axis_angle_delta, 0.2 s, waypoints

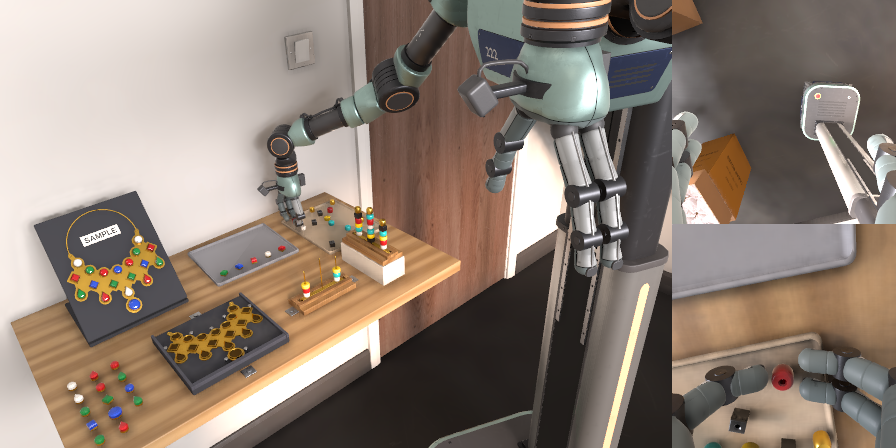R 408 -561 8, 0 0 -100, 19 -98 0, 20, tips 0 -20 130, 12 18 131, -12 18 130. L 349 383 496, 0 0 -100, 0 -100 0, 126, tips 0 75 145, 12 -74 147, -12 -74 147. Base. Camera 630 745 739, -22 -84 -49, -95 29 -8

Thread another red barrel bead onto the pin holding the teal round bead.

right position: 0.0 0.1 -0.2; rotation: -0.58 -0.64 0.50 0.1; gripper: 2.0; thumb: 0.0 0.0 0.0; index: 0.0 0.0 0.0; middle: 0.0 0.0 0.0
left position: 0.0 0.0 0.0; rotation: -0.05 -0.99 -0.10 0.1
base: 0.0 0.0 0.0
